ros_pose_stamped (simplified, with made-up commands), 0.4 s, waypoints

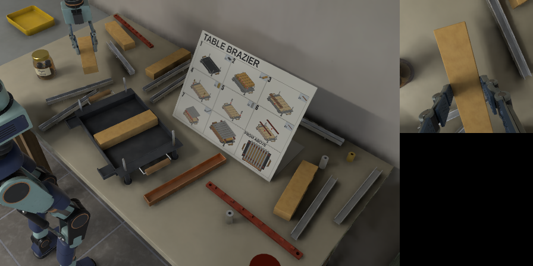R 449 80 132, 1 1 -100, 87 -49 0, 53. Base. Camera -166 -1090 963, 51 47 -72, 68 -73 1
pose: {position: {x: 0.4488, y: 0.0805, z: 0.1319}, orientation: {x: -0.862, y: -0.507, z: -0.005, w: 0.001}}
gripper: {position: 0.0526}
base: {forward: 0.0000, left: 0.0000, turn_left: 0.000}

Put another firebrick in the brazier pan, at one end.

pose: {position: {x: 0.3944, y: 0.0108, z: 0.1698}, orientation: {x: -0.952, y: -0.307, z: -0.003, w: 0.002}}
gripper: {position: 0.0409}
